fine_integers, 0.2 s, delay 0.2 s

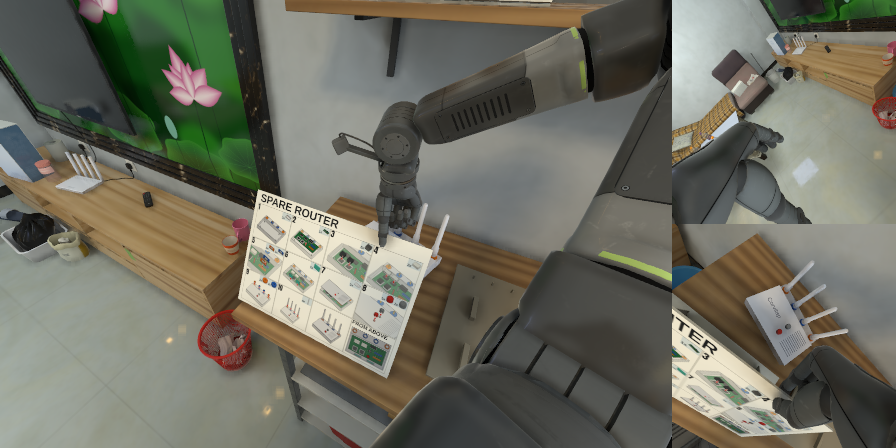R 308 -385 254, -26 38 -89, 35 -82 -45, 0, tips 15 39 124, 17 51 126, 7 44 65, -10 41 58, -21 39 53. L 295 418 425, 0 0 -100, -98 -17 0, 96, tips 15 12 123, 21 -106 124, 4 -106 125, -13 -107 122, -28 -104 102. Base. Head -39 40. Camera 66 -54 639, 58 -48 -66, -63 -77 1
30783,-38450,25361,-26289,-5715,2550,0,1491,3914,12400,1676,5123,12559,669,4351,6526,-969,4090,5795,-2118,3940,5285,29532,41794,42541,-24064,20189,-57,9600,1508,1200,12308,2108,-10566,12423,400,-10620,12530,-1252,-10690,12154,-2812,-10438,10221,0,0,0,-6864,7004

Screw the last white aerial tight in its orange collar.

29769,-39200,25319,-26281,-5727,2549,0,1709,5884,11562,2013,3166,11641,670,4453,6304,-1069,4218,5629,-2121,4048,5166,29548,41818,42529,-24064,20190,-53,9600,1508,1200,12309,2108,-10566,12423,400,-10620,12530,-1252,-10690,12154,-2812,-10438,10221,-12,-8,0,-6858,7002
